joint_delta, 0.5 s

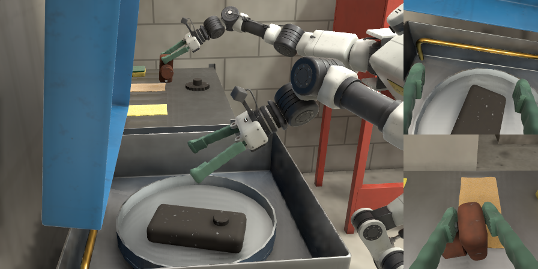R joints 128 52 -43 29 -56 -10 39, 890 -744 240, 86 -4 -51, 5 -99 16, 34. L joints 142 40 -84 105 -69 -42 144, 824 244 245, 87 -2 -50, -2 -100 0, 124. Torso joints 188. Camera 875 1054 671, -7 -91 -41, -100 8 -1

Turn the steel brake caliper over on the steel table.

R378545615745447419730488 L499502500503500500500500
